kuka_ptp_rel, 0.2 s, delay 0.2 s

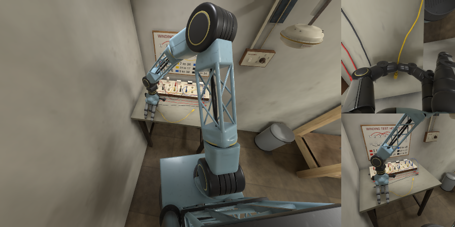R joints -1 38 29 110 -23 40 -109, 610 260 41, -7 3 -100, -88 46 7, 0, tips 0 -12 157, 30 108 170, 0 6 158, -30 95 177. Torso joints 445. Base. Camera 12 195 786, 58 -7 -81, -12 -99 0

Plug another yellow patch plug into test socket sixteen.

PTP_REL {A1 -0.28, A2 0.94, A3 -0.65, A4 0.41, A5 -0.86, A6 -1.27, A7 0.23}
